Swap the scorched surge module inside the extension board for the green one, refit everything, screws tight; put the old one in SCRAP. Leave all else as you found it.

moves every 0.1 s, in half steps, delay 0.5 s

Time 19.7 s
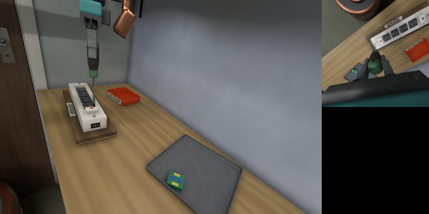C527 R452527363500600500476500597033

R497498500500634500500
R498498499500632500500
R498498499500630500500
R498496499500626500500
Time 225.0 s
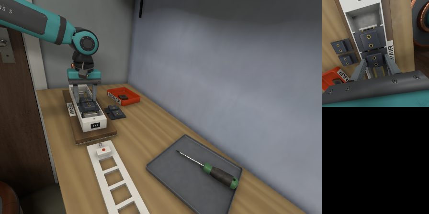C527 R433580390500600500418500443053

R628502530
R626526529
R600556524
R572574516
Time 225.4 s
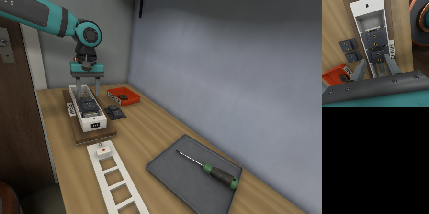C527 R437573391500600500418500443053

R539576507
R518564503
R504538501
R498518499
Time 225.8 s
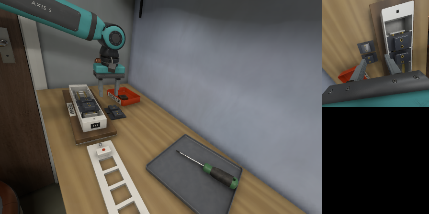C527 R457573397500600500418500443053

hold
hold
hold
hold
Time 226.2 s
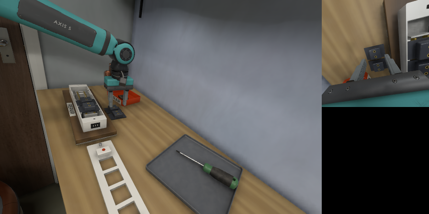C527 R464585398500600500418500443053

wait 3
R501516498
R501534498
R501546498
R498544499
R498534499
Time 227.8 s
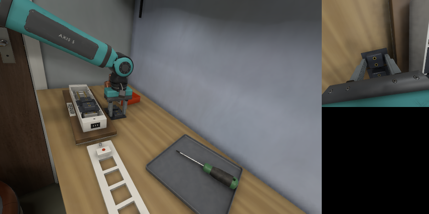C527 R464597398500600500418500443053

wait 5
R500498497500500500494
hold
hold
R498492499
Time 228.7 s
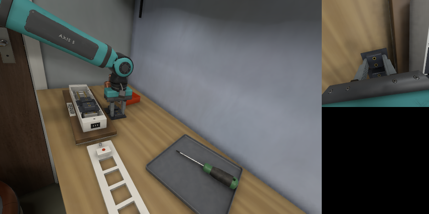C527 R464597398500600500418500443039

R498482499
R498466499
R498450499
R497428498
R494410498
R477394498
R456392501
R424408503
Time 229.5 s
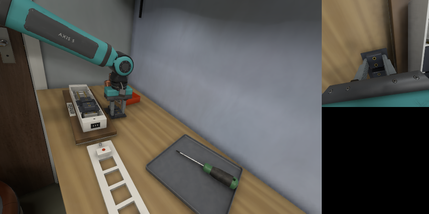C527 R464595398500600500418500443039

R399430505
R381460507
R371482507
R371502507502500501500
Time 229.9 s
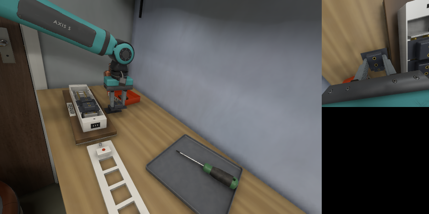C527 R463582398500600500418500443039

R379514506
R404526504
R436536501
R466538500
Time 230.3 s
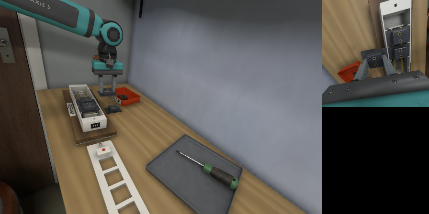C527 R449569399501600500418500443039

R486532500
R496522499
R498514499
hold
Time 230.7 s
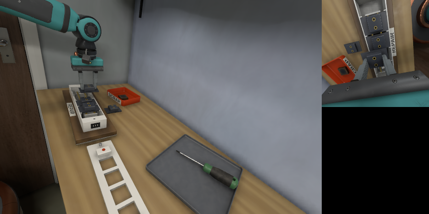C527 R429571401501600500418501443039

hold
hold
hold
hold
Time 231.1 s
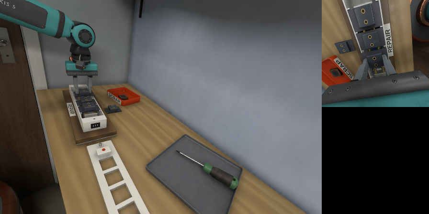C527 R425577401500600500418500443039

hold
R497504498
R496510499
R496514499
R497512500
R498508499
R498506499
hold
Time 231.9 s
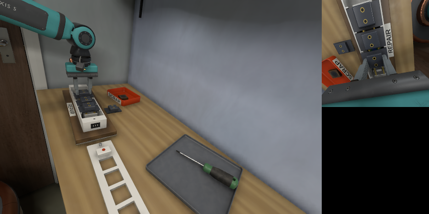C527 R425578401500600500418500443039

hold
hold
R499500497500500500514
hold
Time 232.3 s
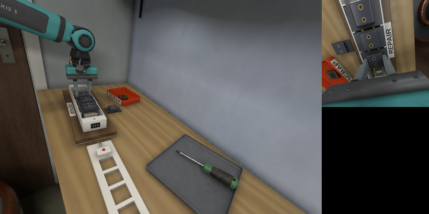C527 R425581401500600500418500443039

hold
hold
R498496499
hold
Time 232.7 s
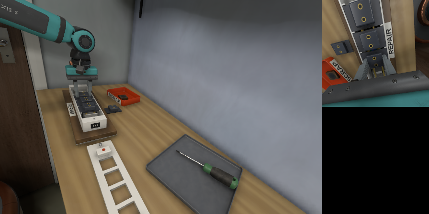C527 R425581401500600500418500443039

hold
R498492499
R500486497
R500472497
R501460498
R521450505
R545446512
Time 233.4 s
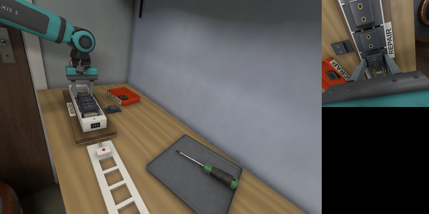C527 R425581401500600500418500443053

R583458521
R610474530
R625502534
R625526534
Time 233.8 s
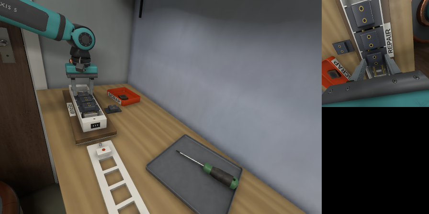C527 R425578401500600500418500443053

R599556525
R571576517
R538576509
R518562503
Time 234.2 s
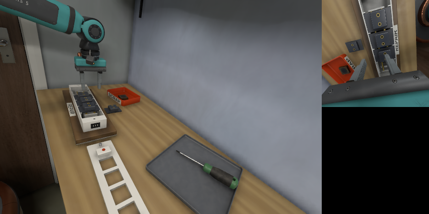C527 R436571404500600500418500443053

R504538501
hold
hold
R499498497
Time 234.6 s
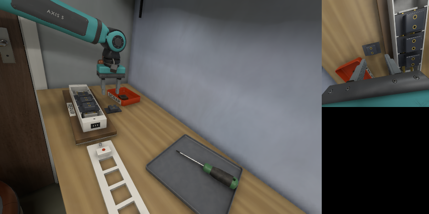C527 R454578409499600500418499443053

hold
hold
hold
hold
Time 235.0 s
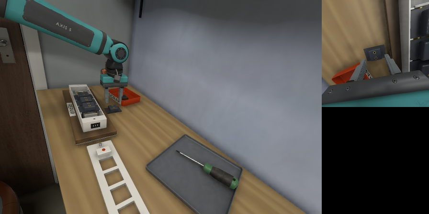C527 R456587410500600500418500443053

hold
R498516499
R498532499
R498544499
R498544499
R498536499
R498526499
R499514497
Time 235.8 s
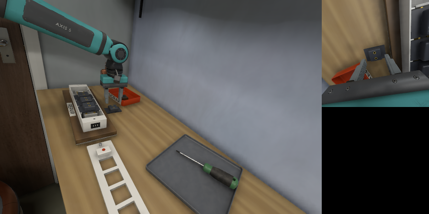C527 R456587410500600500418500443053

hold
hold
hold
R498496499500500500481
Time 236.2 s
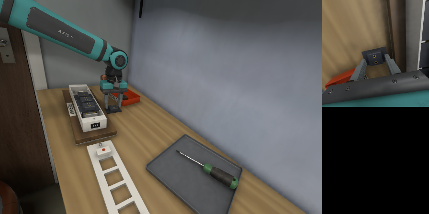C527 R456595410500600500418500443053

hold
hold
R499498497
hold
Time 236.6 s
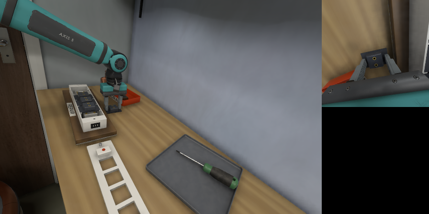C527 R456597410500600500418500443053

R499498497500500500494
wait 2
R498492499
R498482499
R498466499
R499450497
R498428499
R494410498
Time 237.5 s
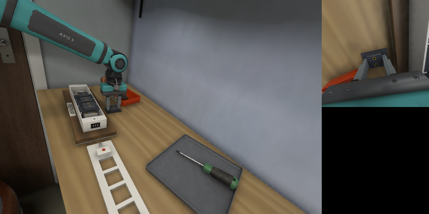C527 R456597410500600500418500443039

R478396500
R457392499
R427406500
R401430502
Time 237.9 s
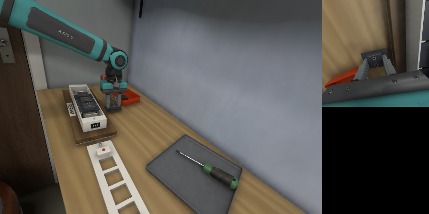C527 R456593410500600500418500443039

R381460503
R373482504
R373500504502500501500
R380512504
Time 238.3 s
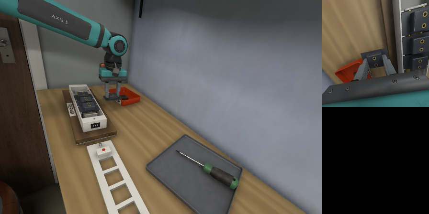C527 R453578410500600500418500443039

R406526503
R436536501
R466538500
R484534499
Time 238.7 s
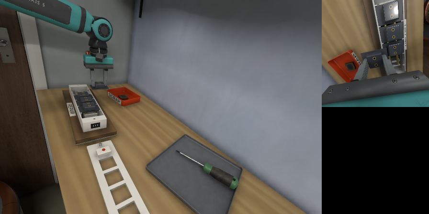C527 R436569411500600500418500443039

R494522498
R498514499
hold
hold
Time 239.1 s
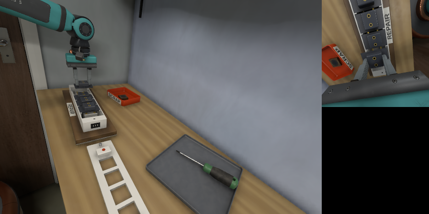C527 R420572412500600500418500443039

R499498497
hold
hold
hold
